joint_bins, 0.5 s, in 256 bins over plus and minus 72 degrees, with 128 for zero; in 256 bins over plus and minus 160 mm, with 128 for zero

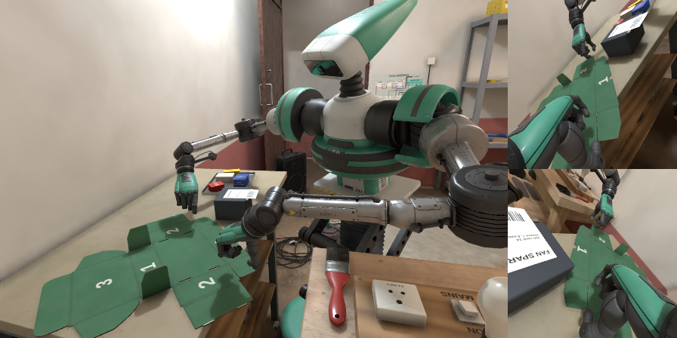R joints 8 75 -3 104 108 -65 -60, 449 -335 39, 3 6 -100, 40 91 7, 30, tips 16 16 107, 16 77 107, 6 43 75, -10 40 66, -21 39 60. L joints 86 40 -89 103 91 -45 -21, 484 -9 37, 1 -7 -100, -22 97 -7, 29, tips 15 -16 107, 16 -77 107, 6 -44 74, -10 -41 66, -21 -39 60. Torso joints 192. Base. Camera 781 479 456, -56 -77 -31, -80 60 -6

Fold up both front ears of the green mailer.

126 122 123 125 123 132 123 79 128 128 128 128 128 128 128 128 128 128 128 128 128 128 128 121 126 126 123 125 134 123 78 128 128 128 128 128 128 128 128 128 128 128 128 128 128 128 128 128 128 128
